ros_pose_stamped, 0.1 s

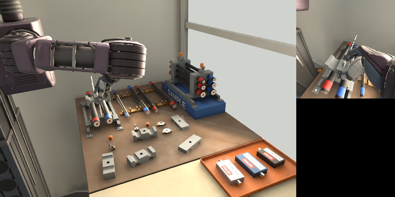R 267 2 141, -45 1 -89, 0 100 1, 31, tips 12 14 104, 20 57 106, 6 58 105, -9 36 47, -18 35 42. Base. Camera 202 -859 529, 28 85 -44, 94 -34 -7
pose: {position: {x: 0.2669, y: 0.0015, z: 0.1406}, orientation: {x: -0.001, y: -0.973, z: -0.005, w: 0.232}}
gripper: {position: 0.0312}
thumb: {thumb_x: 0.0120, thumb_y: 0.0136, thumb_z: 0.1045}
index: {index_x: 0.0203, index_y: 0.0570, index_z: 0.1057}
middle: {middle_x: 0.0059, middle_y: 0.0577, middle_z: 0.1054}
ring: {ring_x: -0.0085, ring_y: 0.0359, ring_z: 0.0468}
little: {little_x: -0.0184, little_y: 0.0354, little_z: 0.0424}
base: {forward: 0.0000, left: 0.0000, turn_left: 0.000}

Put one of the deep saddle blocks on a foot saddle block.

pose: {position: {x: 0.2676, y: 0.0020, z: 0.1028}, orientation: {x: -0.001, y: -0.973, z: -0.004, w: 0.230}}
gripper: {position: 0.0162}
thumb: {thumb_x: 0.0140, thumb_y: 0.0331, thumb_z: 0.1005}
index: {index_x: 0.0188, index_y: 0.0475, index_z: 0.1037}
middle: {middle_x: 0.0049, middle_y: 0.0497, middle_z: 0.1024}
ring: {ring_x: -0.0090, ring_y: 0.0354, ring_z: 0.0473}
little: {little_x: -0.0181, little_y: 0.0354, little_z: 0.0424}
base: {forward: -0.0001, left: 0.0000, turn_left: 0.000}
